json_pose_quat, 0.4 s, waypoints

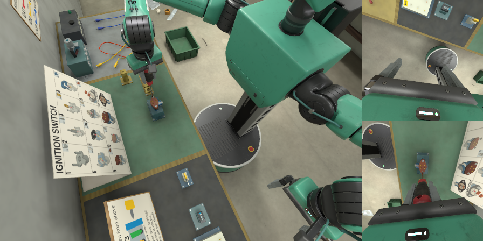R 505 -169 212, 0 0 -100, 100 7 0, 32. L 372 422 255, 0 0 -100, 0 -100 0, 110. Base. Camera 631 279 765, -24 -37 -90, -87 49 3
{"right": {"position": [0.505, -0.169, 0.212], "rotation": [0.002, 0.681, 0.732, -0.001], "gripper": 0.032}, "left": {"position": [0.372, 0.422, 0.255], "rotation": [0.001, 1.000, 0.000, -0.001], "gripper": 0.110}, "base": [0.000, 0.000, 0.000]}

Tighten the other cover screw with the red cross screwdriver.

{"right": {"position": [0.505, -0.169, 0.210], "rotation": [0.000, 0.947, 0.322, -0.003], "gripper": 0.007}, "left": {"rotation": [0.000, 1.000, 0.000, -0.001]}}
